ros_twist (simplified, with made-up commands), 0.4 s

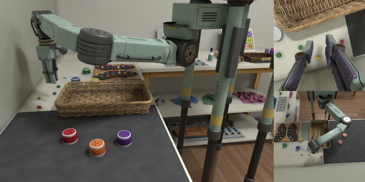R 738 -159 115, -1 0 -100, 44 90 0, 25. Base. Camera 562 775 437, -19 -90 -40, -98 21 0

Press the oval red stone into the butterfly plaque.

twist: {linear: {x: 0.137, y: 0.112, z: -0.101}, angular: {x: 0.01, y: -0.01, z: -0.18}}
gripper: {position: 0.025}
cmd_vel: {linear: {x: 0.000, y: 0.000}, angular: {z: 0.000}}
